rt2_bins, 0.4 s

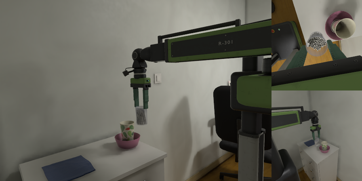R 141 -576 255, 0 0 -100, 0 -100 0, 61. Camera 722 121 426, -62 -78 -10, -78 62 -4

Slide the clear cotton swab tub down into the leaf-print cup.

0 131 76 128 128 128 128 125
